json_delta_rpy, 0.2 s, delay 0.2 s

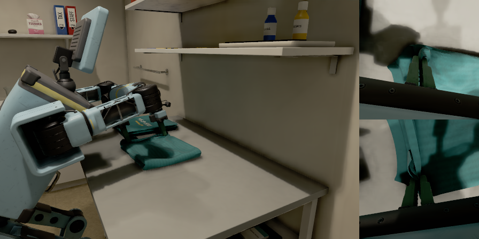R 410 67 814, 26 -18 -95, 1 -98 19, 7. L 605 63 815, 22 -19 -96, -1 -98 19, 4. Base. Camera 54 -1047 1236, 48 83 -27, 86 -50 0

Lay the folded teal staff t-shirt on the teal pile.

{"right": {"position": {"x": -1.8, "y": 1.7, "z": -0.6}, "rotation": {"roll": 0.4, "pitch": 1.0, "yaw": -0.5}, "grip": 0.43}, "left": {"position": {"x": 0.9, "y": 2.0, "z": -0.7}, "rotation": {"roll": 0.5, "pitch": 1.0, "yaw": 0.0}, "grip": 0.40}}
